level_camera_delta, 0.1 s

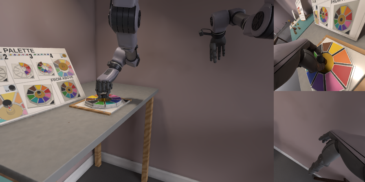R 433 45 935, 17 99 -2, 33 -4 94, 96, tips 15 -12 123, 26 105 124, 5 106 125, -16 106 122, -40 102 103. L -154 238 801, 1 100 0, 63 0 78, 12, tips 15 -28 124, 22 -66 126, 5 -44 74, -11 -40 66, -27 -38 59. Base. Camera 286, 1 25 97, 100 -5 0

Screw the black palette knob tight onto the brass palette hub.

R500500500 L500501500500534500488t500497499i499507498m500500500r500500500l500500500 B500500500
